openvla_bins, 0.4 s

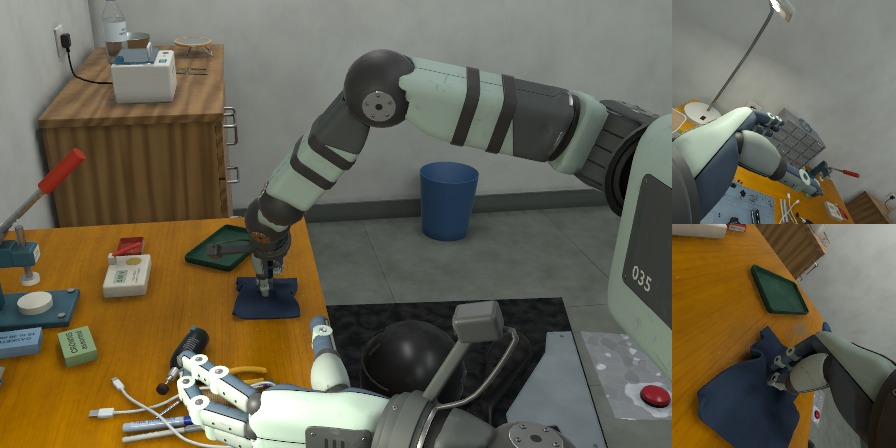R -121 108 1182, -1 90 44, -7 -44 89, 3, tips 12 28 106, 21 42 106, 5 45 106, -8 34 53. L -56 88 493, -45 -42 79, 89 -23 39, 81, tips 13 10 103, 18 -89 104, 3 -89 105, -11 -90 102. Camera 628, 0 -90 -44

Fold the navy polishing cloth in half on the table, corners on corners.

128 118 123 128 128 128 0 128 128 128 128 128 128 128 128 128 128 129 128 128 128 129 128 128 128 255 128 128 128 128 128 128 128 128 128 128 128 128
